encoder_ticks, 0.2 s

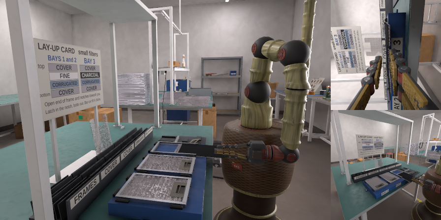R joints -56 10 81 92 -73 89 93, 362 19 799, 62 -78 -1, -1 0 -100, 16. Torso joints 110. Base. Camera 1150 582 1152, -63 -76 -17, -77 64 -2
1411,2165,2965,3098,1223,3057,3106,16,110,0,0,2048

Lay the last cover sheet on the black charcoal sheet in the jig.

1347,2105,2933,3147,1290,3032,3067,16,111,0,0,2048
